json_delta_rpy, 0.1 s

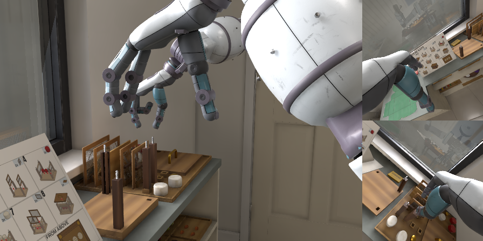R 746 -84 223, 4 1 -100, 98 20 4, 19, tips 22 31 153, 23 85 155, 9 54 92. L 459 546 411, 0 1 -100, -100 2 0, 119, tips 21 14 152, 30 -130 154, 6 -130 154. Base. Camera 230 1171 543, 30 -93 -23, -95 -31 0

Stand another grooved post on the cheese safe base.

{"right": {"position": {"x": -2.5, "y": -3.8, "z": -10.1}, "rotation": {"roll": 0.0, "pitch": 0.0, "yaw": -3.6}}}
